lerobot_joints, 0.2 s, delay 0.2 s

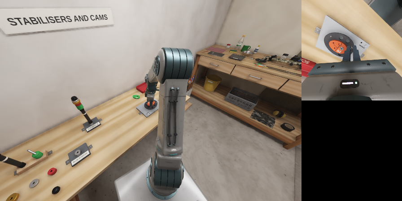R joints 35 22 14 111 -7 48 -68, 482 -182 83, 0 0 -100, -78 63 0, 7. Torso joints 447. Base. Camera -5 108 644, 63 -37 -68, -51 -86 0
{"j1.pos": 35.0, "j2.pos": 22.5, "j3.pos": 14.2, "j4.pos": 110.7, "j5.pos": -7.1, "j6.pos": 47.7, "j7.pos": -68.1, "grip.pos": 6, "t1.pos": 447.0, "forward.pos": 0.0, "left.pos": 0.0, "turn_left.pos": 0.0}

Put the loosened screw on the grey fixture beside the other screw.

{"j1.pos": 26.8, "j2.pos": 19.2, "j3.pos": 6.0, "j4.pos": 115.5, "j5.pos": -2.7, "j6.pos": 45.9, "j7.pos": -30.5, "grip.pos": 0, "t1.pos": 447.0, "forward.pos": 0.0, "left.pos": 0.0, "turn_left.pos": 0.0}
